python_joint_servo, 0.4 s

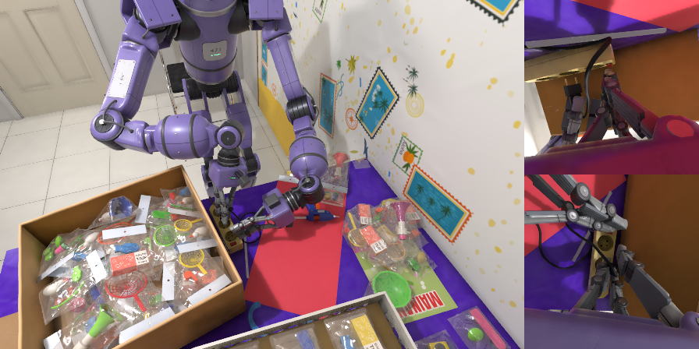R joints 75 46 -54 107 -142 101 58, 604 -118 825, 35 -25 -90, 8 -95 29, 7. L joints 63 20 -16 59 -84 66 96, 670 -92 808, 8 -94 -32, 100 8 1, 0. Torso joints 420. Camera 1124 -165 1568, -63 21 -75, 32 95 -1
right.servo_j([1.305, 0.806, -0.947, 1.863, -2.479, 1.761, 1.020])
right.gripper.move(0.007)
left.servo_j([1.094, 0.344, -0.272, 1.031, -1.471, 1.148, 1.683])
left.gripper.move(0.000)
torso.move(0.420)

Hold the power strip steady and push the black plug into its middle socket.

right.gripper.move(0.000)
left.servo_j([1.097, 0.334, -0.271, 0.990, -1.463, 1.148, 1.643])
